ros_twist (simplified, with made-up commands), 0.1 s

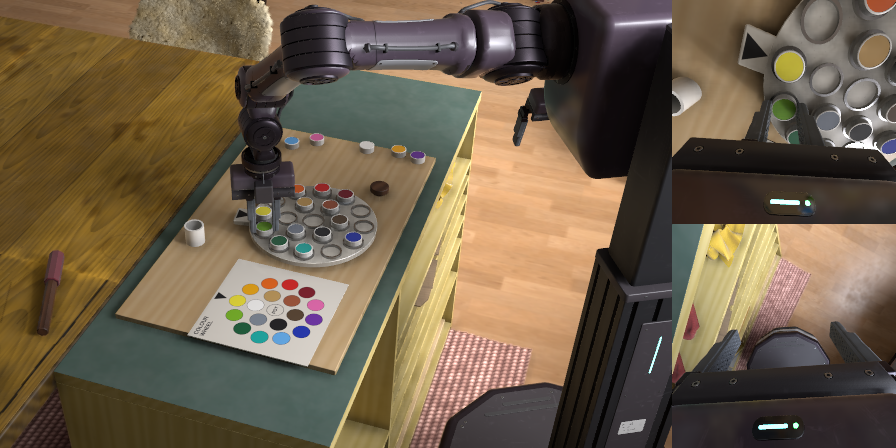R 376 -24 87, 27 1 -96, 1 -100 -1, 110. L 238 566 46, 0 0 -100, -7 -100 0, 30. Base. Camera -1139 719 1100, 78 -16 -61, -19 -98 2

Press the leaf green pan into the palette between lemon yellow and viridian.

right_twist: {linear: {x: -0.004, y: -0.006, z: 0.002}, angular: {x: 0.00, y: 0.00, z: 0.00}}
right_gripper: {position: 0.110}
left_twist: {linear: {x: -0.001, y: -0.002, z: -0.043}, angular: {x: 0.00, y: 0.00, z: 0.00}}
left_gripper: {position: 0.020}
cmd_vel: {linear: {x: 0.000, y: 0.000}, angular: {z: 0.00}}
